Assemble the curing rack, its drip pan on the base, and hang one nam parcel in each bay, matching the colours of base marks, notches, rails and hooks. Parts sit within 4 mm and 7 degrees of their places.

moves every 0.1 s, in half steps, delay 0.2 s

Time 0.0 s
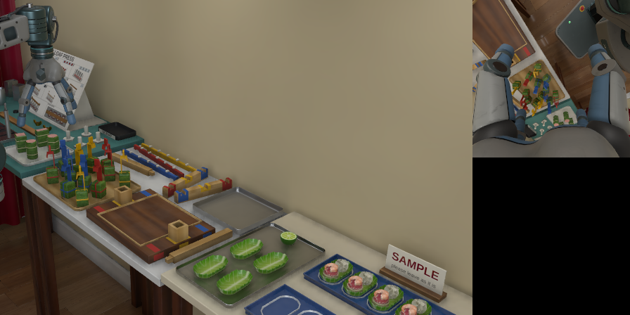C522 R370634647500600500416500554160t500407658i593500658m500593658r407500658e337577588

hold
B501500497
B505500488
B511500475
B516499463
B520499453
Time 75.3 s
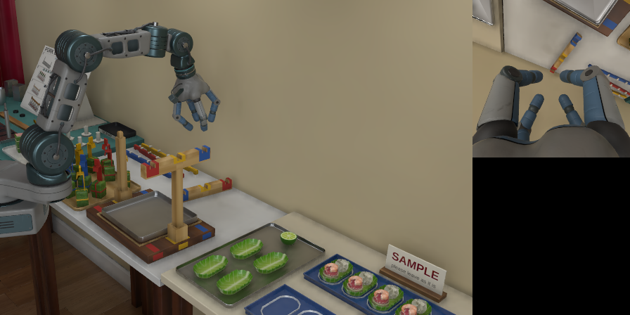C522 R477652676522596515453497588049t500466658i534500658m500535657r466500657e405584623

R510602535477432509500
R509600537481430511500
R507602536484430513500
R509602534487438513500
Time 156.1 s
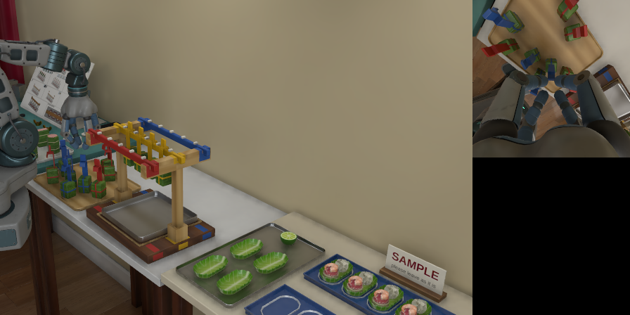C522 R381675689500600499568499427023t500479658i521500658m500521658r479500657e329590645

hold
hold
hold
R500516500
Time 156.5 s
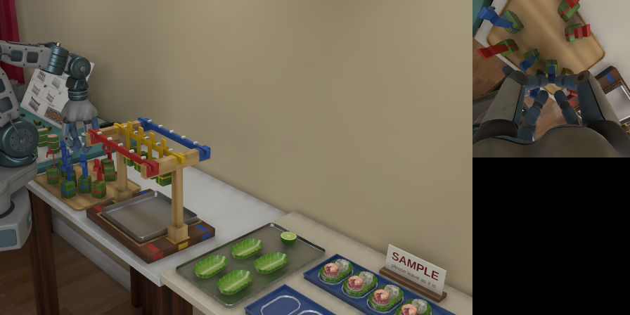C522 R381676690500600500568500427023t500479658i521500658m500521658r479500657e329590645

R502532501
R502536501
R500532500t500505500i495500500m500495500r504500501
R500518500
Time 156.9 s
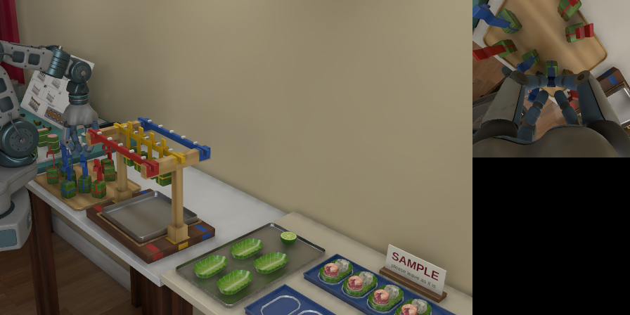C522 R381681690500600499568500427023t500479658i521500658m500521658r479500657e330590646

R500508500t500505500i495500500m500494500r504500500
Rt500502499i497500499m500496499r503500499
Rt500505497i492500496m500492496r508500496
Rt500501500i499500500m500499500r502500500
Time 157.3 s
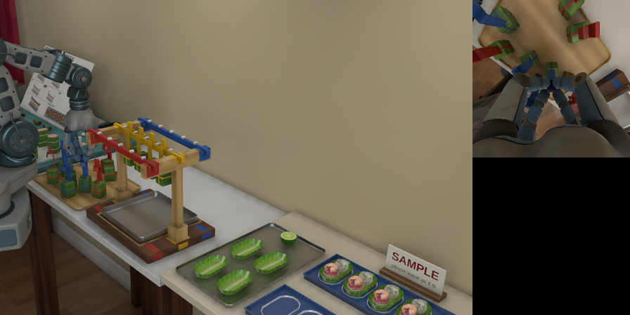C522 R381684690500600500568500427013t500484658i517500658m500517658r483500658e331590647

Ri499500500m500499500
Rt500502499i495500498m500495498r504500498
Rt500506497i490500495m500489495r509500495
R501496498t500507496i488500493m500487493r512500493
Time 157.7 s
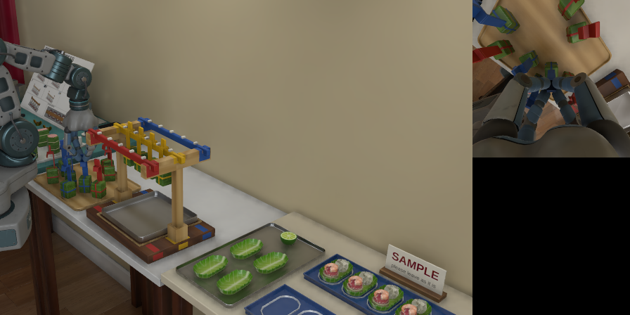C522 R381684690500600500568500427012t500485657i516500657m500516658r484500658e331590647

R501478498i489500494r510500494
R500452500500498500500m500489494r510500495
R497418498502490497500
R493388496503478495500
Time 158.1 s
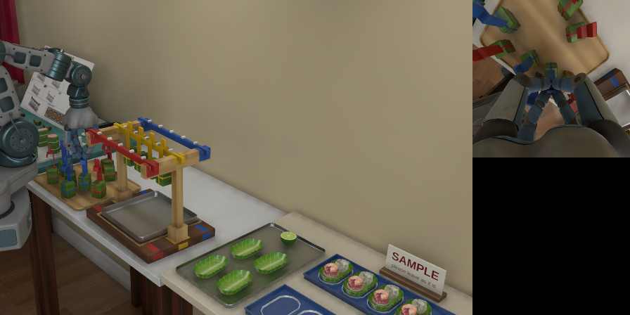C522 R381679690500600500568500427008t500486656i514500656m500514657r486500656e330590645

R491372492507462490500
R488370490507448486500
R488372485507442483500
R494372484505440482500
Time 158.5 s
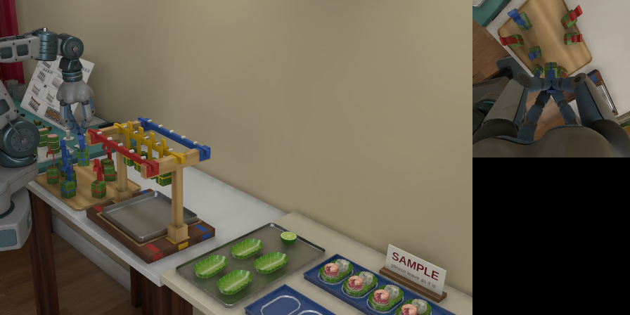C522 R380653688507600506584497447008t500486656i514500656m500514657r486500656e321594637

R507376478503440481500
R524382470499442480500
R545392465493442481500
R565406463488442482500
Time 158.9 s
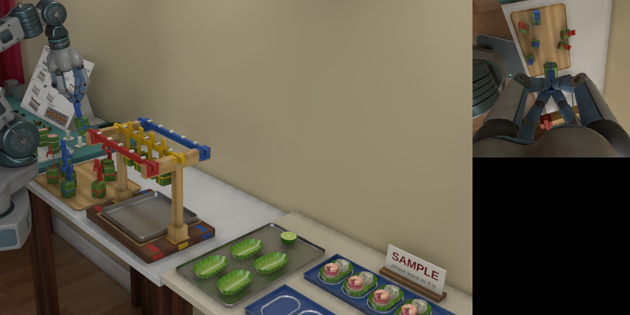C522 R381627684517597514598485487008t500486656i514500656m500514657r486500656e320596635

R588430460483442486500
R605454454479442489500
R613478452478444490500
R613492448476444489500
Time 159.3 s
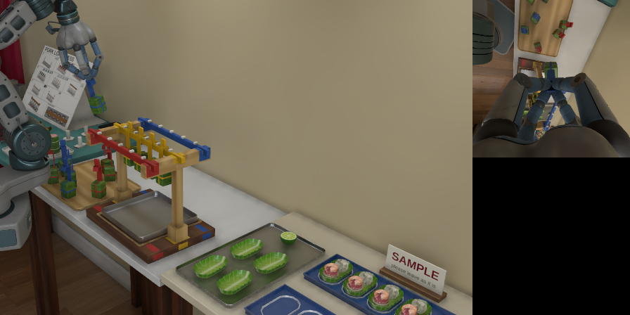C522 R395612677522597513594475525008t500486656i514500656m500514657r486500656e332593636

R608500437477444492500
R602500428476444494500
R594500418477444495500
R589500412479444496500
